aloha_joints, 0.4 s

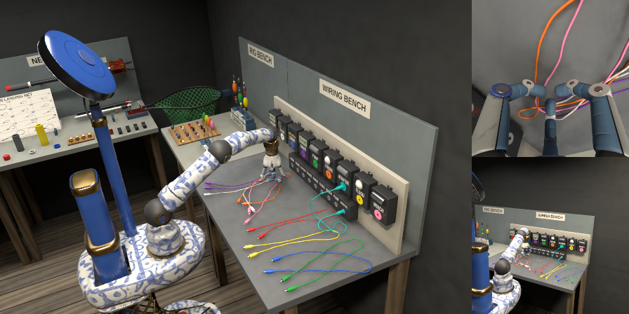R joints -4 55 29 56 -24 74 -94, 641 178 858, 0 1 -100, -53 85 0, 17, tips 0 -16 133, 14 8 133, -14 8 132. Torso joints 440. Base. Camera -45 -1334 1930, 28 83 -49, 92 -37 -10
[-0.069, 0.958, 0.499, 0.979, -0.414, 1.289, -1.638, 0.12, 0.000, -0.016, 0.133, 0.014, 0.008, 0.133, -0.014, 0.008, 0.132, 0.440, 0.000, 0.000, 0.000]

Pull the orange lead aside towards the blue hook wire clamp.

[-0.066, 0.957, 0.498, 0.991, -0.416, 1.275, -1.639, 0.12, 0.000, -0.016, 0.132, 0.014, 0.008, 0.133, -0.014, 0.008, 0.132, 0.440, 0.000, 0.000, 0.000]
